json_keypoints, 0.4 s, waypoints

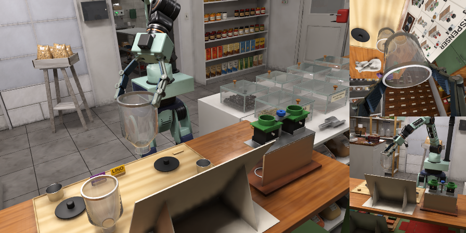R 620 -372 407, 34 -57 -75, 85 53 -3, 105. Base. Camera 1256 -618 647, -80 45 -41, 52 85 -8
{"arm": {"points": [579.2, -302.8, 496.8, 567.0, -404.8, 409.0, 672.2, -338.5, 405.4]}, "base": [0.0, 0.0, 0.000]}

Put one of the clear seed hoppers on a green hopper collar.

{"arm": {"points": [586.8, -164.3, 507.8, 594.5, -264.2, 420.3, 680.3, -187.5, 415.9]}}
